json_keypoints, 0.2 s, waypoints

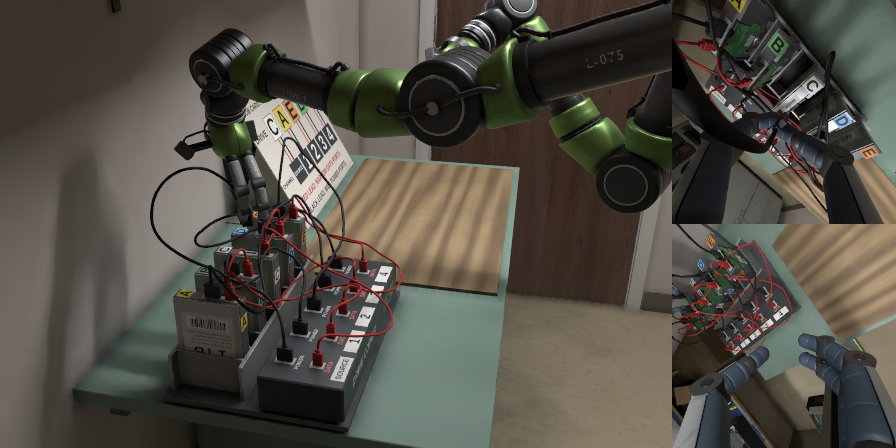R 470 -222 309, 27 27 -92, -52 -77 -38, 32, tips 0 -25 145, 12 24 147, -12 24 147. L 733 -9 228, -23 14 -96, 61 -75 -25, 11, tips 0 1 142, 12 -13 144, -12 -42 147. Base. Camera 329 954 690, 24 -87 -43, -97 -25 -2
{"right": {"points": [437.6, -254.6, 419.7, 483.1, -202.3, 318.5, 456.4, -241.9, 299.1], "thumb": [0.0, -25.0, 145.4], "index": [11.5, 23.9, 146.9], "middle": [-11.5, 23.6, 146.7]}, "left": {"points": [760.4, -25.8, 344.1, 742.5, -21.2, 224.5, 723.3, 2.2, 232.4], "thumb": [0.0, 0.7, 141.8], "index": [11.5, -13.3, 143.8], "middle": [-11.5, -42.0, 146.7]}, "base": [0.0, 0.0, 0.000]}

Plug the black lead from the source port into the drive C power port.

{"right": {"points": [437.6, -254.6, 419.7, 483.1, -202.2, 318.4, 456.4, -241.9, 299.0], "thumb": [0.0, -24.7, 145.8], "index": [11.5, 24.3, 147.1], "middle": [-11.5, 23.9, 147.0]}, "left": {"points": [760.8, -28.2, 325.9, 739.8, -18.4, 207.7, 727.5, -3.5, 212.9], "thumb": [0.0, -22.0, 125.9], "index": [11.5, 16.7, 126.8], "middle": [-11.5, -42.4, 146.7]}, "base": [0.0, 0.1, 0.000]}
